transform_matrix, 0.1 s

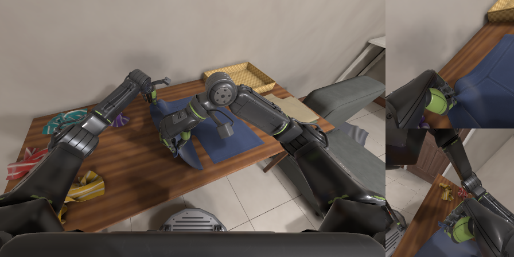R 316 59 975, -7 12 -99, -21 97 13, 0, tips 12 33 124, 22 47 125, 3 50 126, -13 48 122, -28 49 109. L 675 206 851, 0 0 -100, -98 -18 0, 0, tips 16 -32 124, 21 -46 124, 4 -43 123, -12 -47 122, -28 -49 109. Base. Head 0 52. Camera 99 1 1351, 61 0 -79, 0 -100 0
right matrix: -0.975 -0.211 -0.068 0.316 -0.218 0.969 0.118 0.059 0.041 0.130 -0.991 0.975; gripper: 0.000; thumb: 0.012 0.033 0.124; index: 0.022 0.047 0.125; middle: 0.003 0.050 0.126; ring: -0.013 0.048 0.122; little: -0.028 0.049 0.109
left matrix: 0.180 -0.984 0.002 0.675 -0.984 -0.180 0.002 0.206 -0.002 -0.002 -1.000 0.851; gripper: 0.000; thumb: 0.016 -0.032 0.124; index: 0.021 -0.046 0.124; middle: 0.004 -0.043 0.123; ring: -0.012 -0.047 0.122; little: -0.028 -0.049 0.109
base: 0.000 0.000 0.000
head: 0.000 0.906

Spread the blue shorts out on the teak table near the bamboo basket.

right matrix: -0.975 -0.211 -0.067 0.316 -0.217 0.969 0.119 0.060 0.040 0.130 -0.991 0.975; gripper: 0.001; thumb: 0.021 0.077 0.099; index: 0.017 0.023 0.111; middle: 0.006 0.034 0.117; ring: -0.012 0.048 0.122; little: -0.028 0.050 0.109
left matrix: 0.179 -0.984 0.002 0.675 -0.984 -0.179 0.002 0.207 -0.002 -0.002 -1.000 0.851; thumb: 0.021 -0.075 0.101; index: 0.018 -0.023 0.111; middle: 0.006 -0.035 0.118; little: -0.028 -0.050 0.109
base: 0.001 -0.003 0.000
head: 0.002 0.905
